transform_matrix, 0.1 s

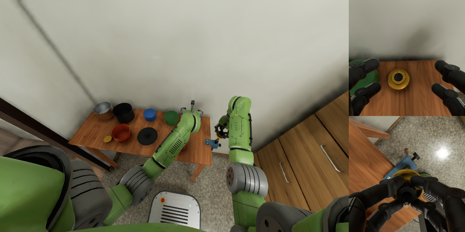R 517 -229 950, 0 0 -100, -65 -76 0, 8, tips 18 -11 147, 18 12 147, -18 13 147, -18 -13 147. L 601 -25 1014, 78 -5 -62, -6 -100 0, 73, tips 18 45 147, 18 -45 147, -18 -45 146, -18 44 146. Base. Head 9 52. Camera 108 10 1589, 61 9 -78, 15 -99 0
right matrix: 0.760 -0.650 -0.003 0.517 -0.650 -0.760 0.001 -0.229 -0.003 0.001 -1.000 0.950; gripper: 0.008; thumb: 0.018 -0.011 0.147; index: 0.018 0.012 0.147; middle: -0.018 0.013 0.147; ring: -0.018 -0.013 0.147
left matrix: 0.618 -0.061 0.784 0.601 -0.035 -0.998 -0.050 -0.025 0.786 0.003 -0.619 1.014; gripper: 0.073; thumb: 0.018 0.045 0.147; index: 0.018 -0.045 0.147; middle: -0.018 -0.045 0.146; ring: -0.018 0.044 0.146
base: 0.000 0.000 0.000
head: 0.150 0.900

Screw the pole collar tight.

right matrix: 0.970 -0.241 -0.005 0.517 -0.241 -0.970 0.000 -0.229 -0.005 0.001 -1.000 0.950; gripper: 0.000; thumb: 0.018 -0.005 0.147; index: 0.018 0.008 0.147; middle: -0.018 0.008 0.147; ring: -0.018 -0.008 0.147
left matrix: 0.618 -0.061 0.784 0.601 -0.035 -0.998 -0.050 -0.025 0.785 0.003 -0.619 1.014; ring: -0.018 0.045 0.146
head: 0.148 0.900
